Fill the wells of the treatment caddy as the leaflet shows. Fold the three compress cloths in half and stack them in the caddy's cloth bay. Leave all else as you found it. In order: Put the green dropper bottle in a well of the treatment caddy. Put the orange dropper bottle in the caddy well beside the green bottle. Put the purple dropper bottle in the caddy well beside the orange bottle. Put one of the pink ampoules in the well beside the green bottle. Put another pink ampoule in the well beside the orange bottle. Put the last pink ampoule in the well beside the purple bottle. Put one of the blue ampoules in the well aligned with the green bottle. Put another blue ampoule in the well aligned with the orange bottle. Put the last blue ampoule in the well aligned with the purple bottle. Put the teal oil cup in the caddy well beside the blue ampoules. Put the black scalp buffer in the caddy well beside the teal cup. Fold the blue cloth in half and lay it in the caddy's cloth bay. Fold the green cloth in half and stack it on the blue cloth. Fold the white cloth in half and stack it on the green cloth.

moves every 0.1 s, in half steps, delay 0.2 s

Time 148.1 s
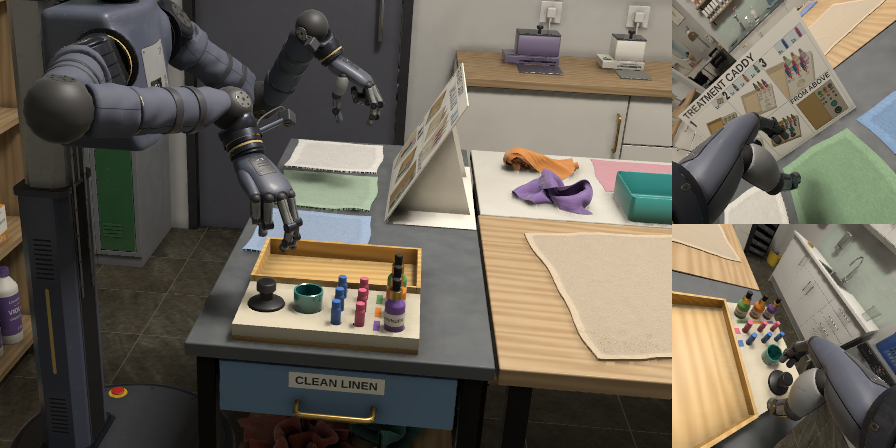C522 R481641586503600497566496425057t515511624i524583626m507583625r490540566l479539559e410580547 L513630722501600494401502516055t515487624i524418625m506417625r490460566l478461560e459634783

R512502571503468497500 L472520438494506499500
R513502569503468497500 L472520438494504499500r500500499
R513502572504468499500 L473520439494504499500
R513502572504468499500 L473520439494504499500
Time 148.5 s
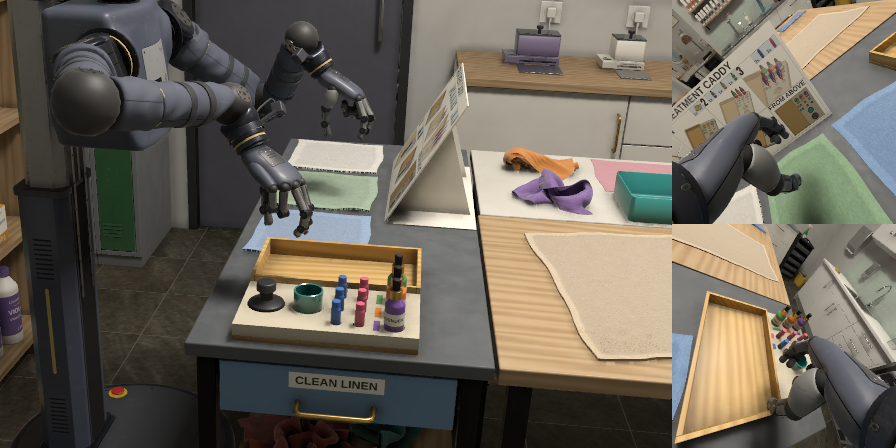C522 R484642601504600499582496443057t515511624i524583626m507583625r490540566l479539559e419578549 L508634709501600491402502520058t515490624i524417625m506417625r490460567l478461560e461638776

R513502572503466497500 L472520440494504499500
R512502571503466497500 L472520440496504501500
R512502571504468499500e545488523 L474520443496504501500
R514502571504468499500 L478520448494504499500
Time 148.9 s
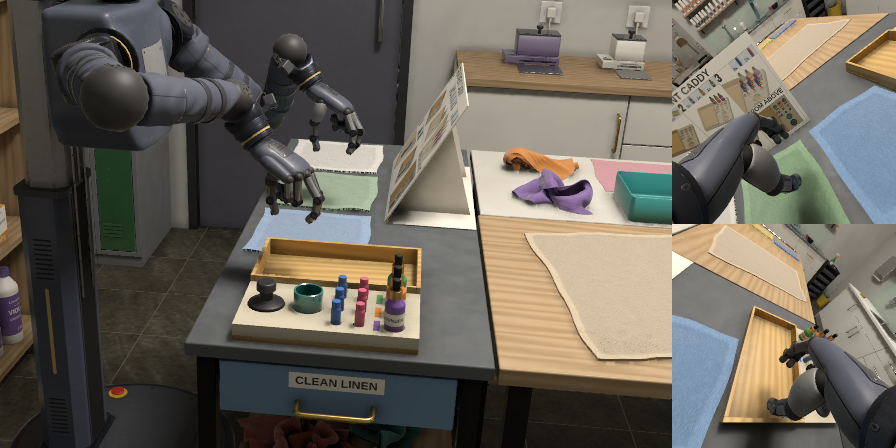C522 R486642617505600502594497465057t515511624i524583626m507583625r490540566l479539559e428577553 L502639695501599487403503522058t515490624i524417625m506417625r490460566l478461559e461642768

R513502567502468499500 L481522458496504498500
R510504556502470499500 L485528469
R507510546503476497500 L491532479
R505518535503484497500 L494536487
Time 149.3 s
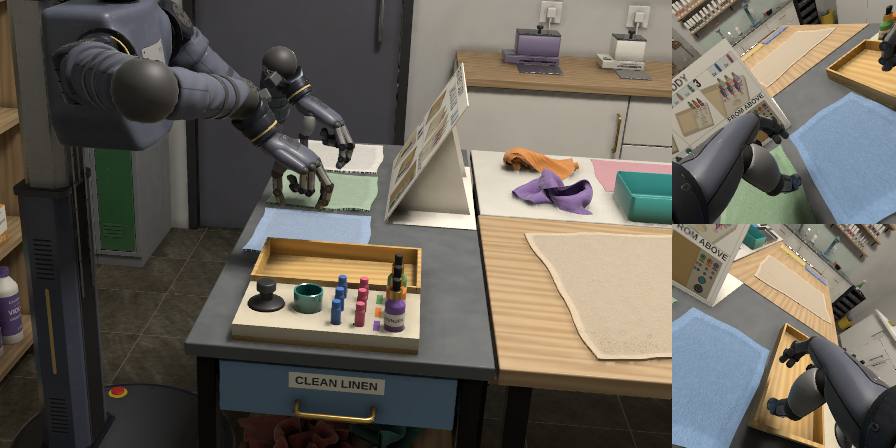C522 R489643631504600505599496488057t515511624i524583626m507583625r490540566l479539559e437575558 L497643685501599484403505525058t515490624i524417625m506417625r490460566l478461559e460646762

R505528525502490499500 L496540493
R503540516e523514515 L499540498
R502548509 L498540501
R500550503 L498540501
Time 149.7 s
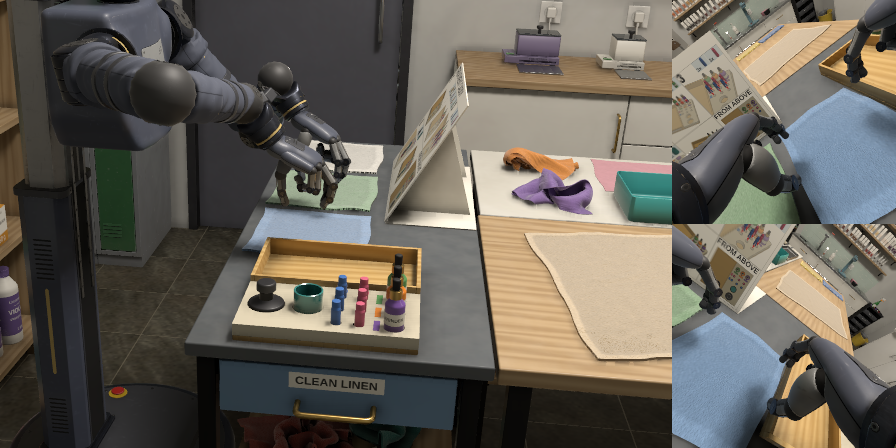C522 R490647638504600507600496499057t515511624i524583626m507583625r490540566l479539559e442578561 L496651682500599484403504525058t515490624i524417625m506417625r490460566l478461559e456649763

R498548501 L500538500
R499546498 L499534498
R500540500 L500528500
R500528500 L501520502
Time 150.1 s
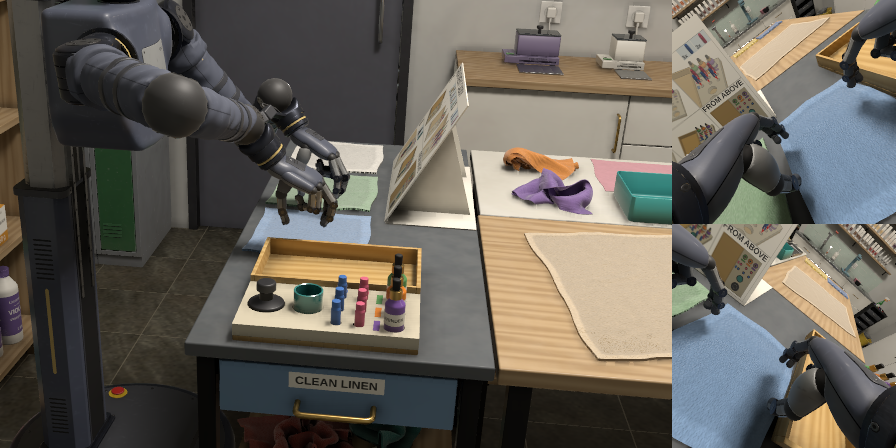C522 R490658639504600507600496499057t515511624i524583626m507583625r490540566l479539559e445584562 L496660682500599484403504525058t515490624i524417625m506417625r490460566l478461559e451651765

R500516500 L500510500
hold
L500500500
hold
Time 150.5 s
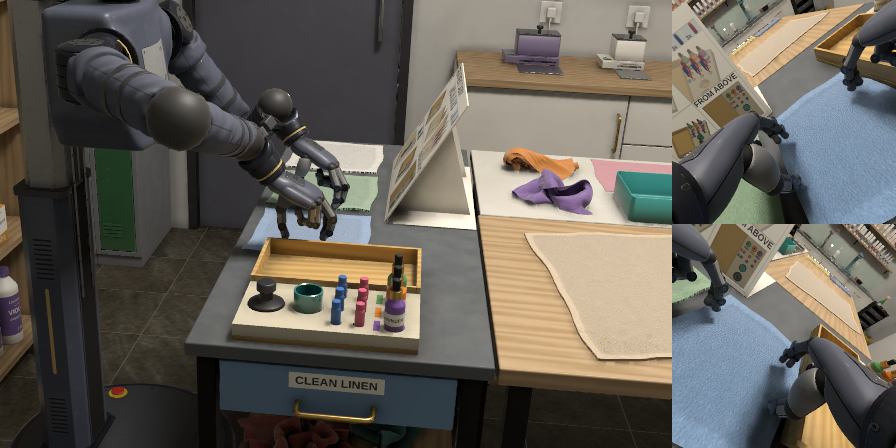C522 R490663639504600507600496499057t515511624i524583626m507583625r490540566l479539559e445587562 L496663682500599484403504525058t515490624i524417625m506417625r490460566l478461559e450652766

hold
R500506500 L500508500
R500514500e505500503 L500516500
R500518500e507502505 L498518501
R500516500e503510503 L498516501
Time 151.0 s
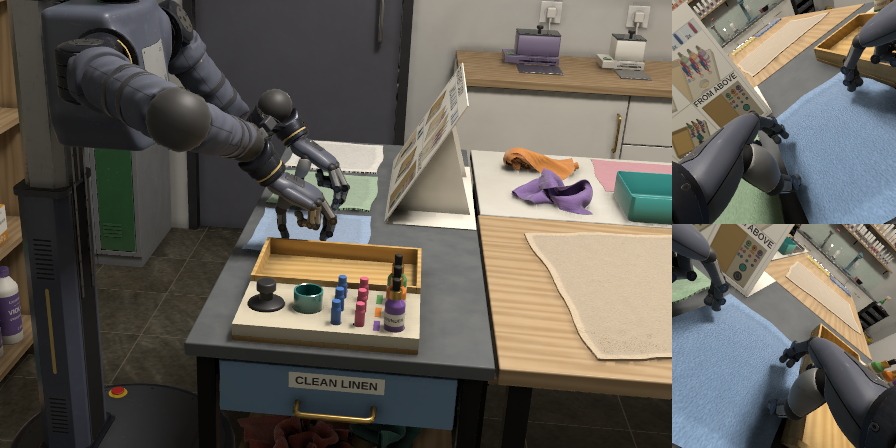C522 R490664639505600507600495499057t515511624i524583626m507583625r490540566l479539559e446588563 L496665682501599484403504525058t515490624i524417625m506417625r490460566l478461559e449652767

R498514501e501512502 L499512498
R500510500 L499510498
R500506500
R500506500 L500506500
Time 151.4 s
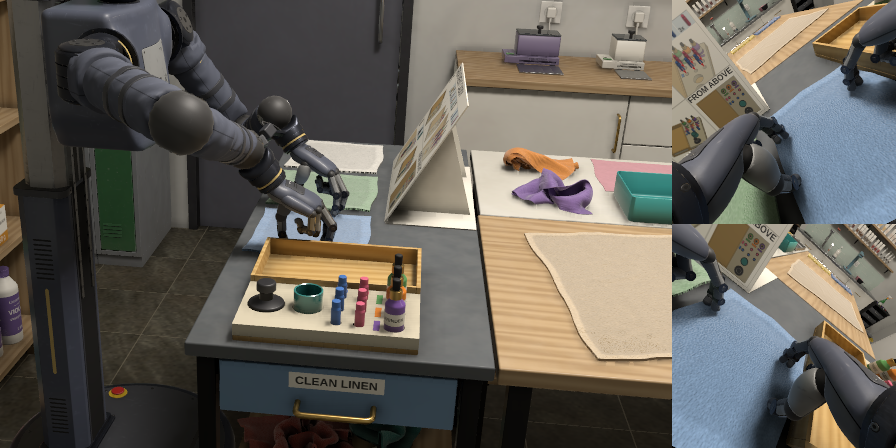C522 R490668639505600507600495499057t515511624i524583626m507583625r490540566l479539559e446589563 L496667682501599484403505525058t515490624i524417625m506417625r490460566l478461559e448653767

Rt501499500 Lm501500500
Rt501504500i500499500m500498500 Lt501496500i500502500m500502500
Rt501510500i500496500m500496500r500501498l500500499 Lt501488499i499506500m500505499r500500498l501499498
Rt501515499i500493500m500493499r500500497l500500497 Lt501481498i499509499m500509498r500500497
Rt502517498i500493499m500493498r500500497 Lt501480497i499508499m500509498r500500497l501499497
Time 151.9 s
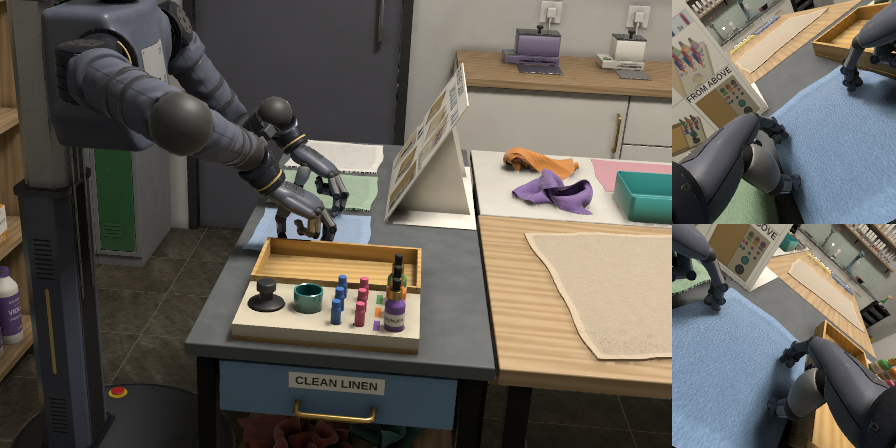C522 R490668639504600507600496499055t514512624i524582626m507582625r490540566l479539559e446589563 L496668683500599484403504525055t515489624i524419625m506418625r490460565l478461559e448653767

Rt501513499m500495499r500500497l501500497 Lt501486498m500506499r500500497
Ri500497500m500496500r500500497 Lt500495499i500502500m500502500
Rt500504500m500498501r500500497l501501498 Lt500504501i501498500m500499501r500500501l500500501
Rt500503500r500500497l500501498 Lt499509502i501495501m500496502r500499503l500501502
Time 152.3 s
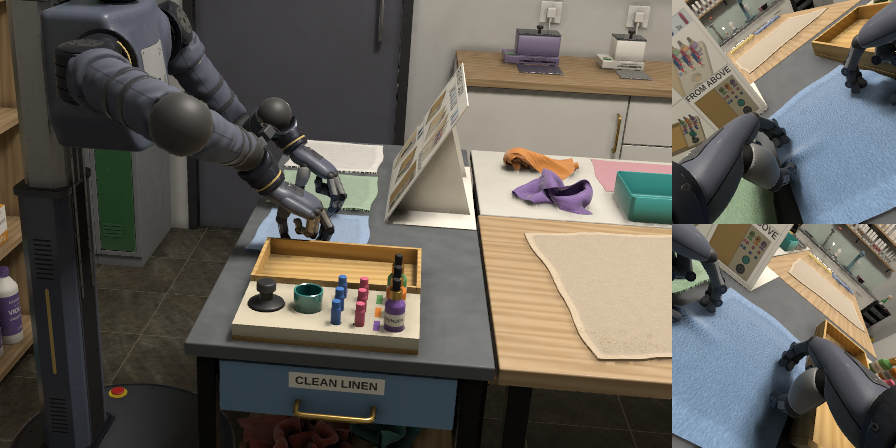C522 R490668639504600507600496499039t515521624i524575625m507575624r490540562l479539556e446589563 L496668682500599484403504525032t516474623i523427624m506426624r490460562l479460556e448653767

Rr500501498 Lt499511502i501495501m500496502r500499503l500501503
Rr500501500 L500504500t499512501m500495501r500500502l500500502
Rt500502500r500501502l500500502 Lt499513501r500500502
Lt499513501m500496501l500500501
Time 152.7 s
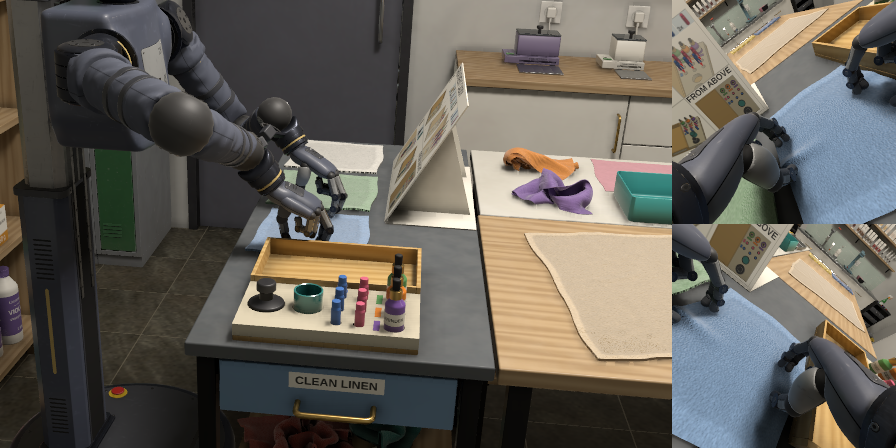C522 R490668639504600507600496499038t515521624i523574625m507574625r491541559l479540554e446589563 L496668682501599484403505525040t516477624i524422625m506424625r490459565l479461559e448653767

Rr499500502l500499503 Lt499513501
Rt500502500r499500502 Lt499513501m500497501
Lt499513501
Rt500501500i500501500m500501500r500500502 Lt500501501i500502500m500501500
Rt500499500m500502500l501500501 Lt500493499i500504499m500504499r500500498l500500499
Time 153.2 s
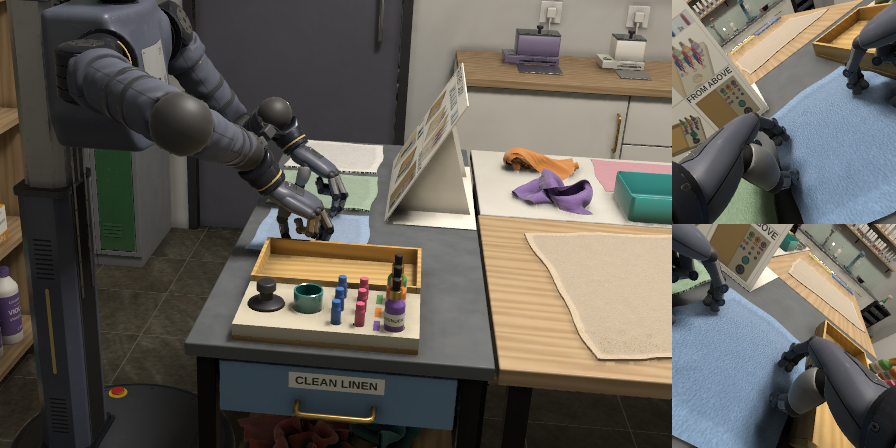C522 R490668639504600507600496499038t515520624i523574625m506573625r490541563l478539557e446589563 L496668682501599484403505525047t515483625i524422626m506421626r490459566l479461560e448653767

Rt500498500i500502500r500500502l500500502 Lt500487498i499506499m500507498r500500497l501500497
Rm500502500r500500502l500500502 Lt500486497i499506499m500508498
Rt500497500 Lt500491498i500503500m500504499r500500497l501499497
Rt500499500 Lt500493499i500502500m500503500r500500497
R500504500t500506500i500497500m500498500 Lt500497500l500500498
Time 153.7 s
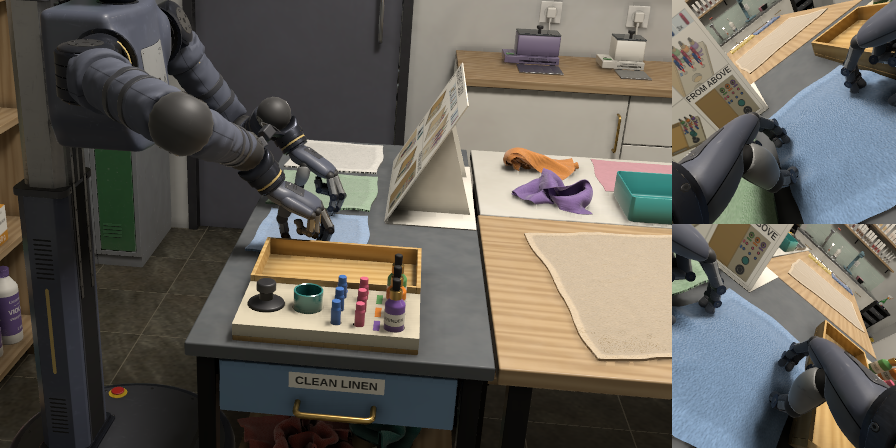C522 R490668639504600507600496499041t515520624i524576625m507575625r490541565l478539559e446589563 L496668682500599484403504525032t515475623i523429624m506427624r490459563l479461557e448653767

Rt501513498i500494499m500494499r500500497l501500498 Lt500499501m500501501r500500497l500500498
Rt501520496i499491498m499491498 Li500499501
Rt502517497i499493499r500500497l501501497 Lt500500501r499499499l500499499
Rt501513497i499494499m500494499r500500497 Lt500499500i500501500m500502500
